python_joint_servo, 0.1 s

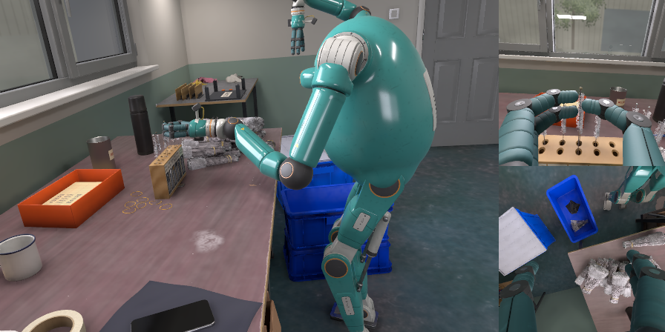R joints -28 103 69 108 113 -112 -63, 298 -451 1141, 0 0 -100, 0 100 0, 126, tips 0 -75 146, 12 74 147, -12 74 147. L joints 26 26 -21 110 -49 -51 158, 601 257 972, 97 24 8, 24 -97 0, 4, tips 0 9 129, 12 -13 130, -12 -12 130. Torso joints 464. Base. Camera -108 1318 1273, 34 -87 -35, -94 -34 -8
right.servo_j([-0.486, 1.799, 1.210, 1.887, 1.978, -1.953, -1.094])
right.gripper.move(0.126)
right.move_thumb(0.000, -0.075, 0.146)
right.move_index(0.012, 0.074, 0.147)
right.move_middle(-0.012, 0.074, 0.147)
left.servo_j([0.450, 0.452, -0.368, 1.926, -0.862, -0.895, 2.754])
left.gripper.move(0.004)
left.move_thumb(0.000, 0.009, 0.129)
left.move_index(0.012, -0.013, 0.130)
left.move_middle(-0.012, -0.012, 0.130)
torso.move(0.464)
base.move(0.000, 0.000, 0.000)

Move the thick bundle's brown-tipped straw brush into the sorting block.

right.servo_j([-0.485, 1.798, 1.211, 1.887, 1.979, -1.954, -1.094])
left.servo_j([0.415, 0.380, -0.322, 1.874, -0.913, -0.811, 2.750])
left.gripper.move(0.000)
left.move_thumb(0.000, 0.003, 0.125)
left.move_index(0.012, -0.010, 0.128)
left.move_middle(-0.012, -0.007, 0.128)
